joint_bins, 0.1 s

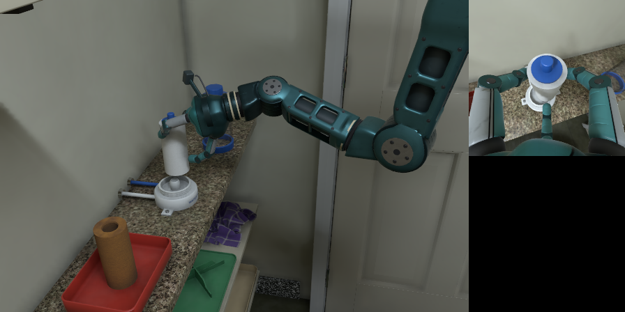R joints 6 2 103 58 -45 78, 601 22 167, 81 -4 -58, -33 -86 -40, 77, tips 0 -40 152, 34 20 153, -53 31 153. Torso joints 803. Base. Camera 60 717 608, 43 -75 -50, -88 -47 -5

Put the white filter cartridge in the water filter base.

126 128 127 129 130 126 108 128 128 128 128 128 128 128 128 128 128 128 128 128
